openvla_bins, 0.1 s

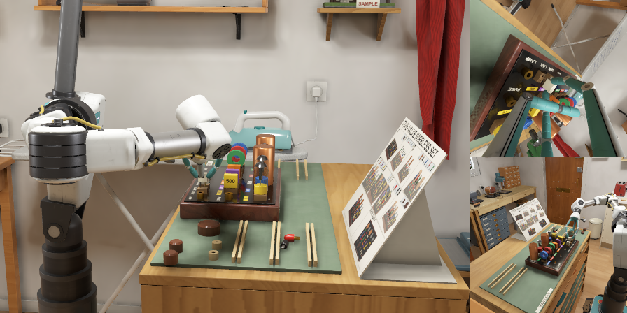R -84 49 1598, -1 46 89, 2 -89 46, 44, tips 0 54 154, 16 3 202, -15 2 202. Base. Camera 527, 1 -97 -23

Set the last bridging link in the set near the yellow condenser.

128 129 128 128 128 128 42 128 128 128 128 128 128 128 128 128 128 128 128
